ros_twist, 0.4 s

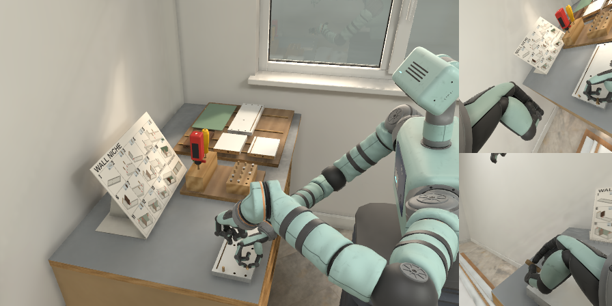R 487 188 54, -5 78 -62, 95 23 21, 0, tips 15 30 91, 16 46 91, 5 37 57. L 503 298 264, 0 0 -100, -94 34 -1, 0, tips 18 -37 68, 14 -41 105, 5 -36 62. Base. Camera 329 927 912, 22 -82 -52, -97 -25 -2

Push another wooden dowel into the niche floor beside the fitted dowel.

right_twist: {linear: {x: -0.006, y: 0.003, z: 0.005}, angular: {x: 0.27, y: 0.17, z: -0.20}}
right_gripper: {position: 0.000}
right_thumb: {thumb_x: -0.003, thumb_y: 0.001, thumb_z: -0.001}
right_index: {index_x: 0.000, index_y: 0.000, index_z: 0.000}
right_middle: {middle_x: 0.000, middle_y: 0.000, middle_z: 0.000}
left_twist: {linear: {x: 0.000, y: 0.000, z: 0.000}, angular: {x: 0.00, y: 0.00, z: 0.00}}
left_gripper: {position: 0.000}
left_thumb: {thumb_x: 0.000, thumb_y: 0.000, thumb_z: 0.000}
left_index: {index_x: 0.000, index_y: 0.000, index_z: 0.000}
left_middle: {middle_x: 0.000, middle_y: 0.000, middle_z: 0.000}
cmd_vel: {linear: {x: 0.000, y: 0.000}, angular: {z: 0.000}}
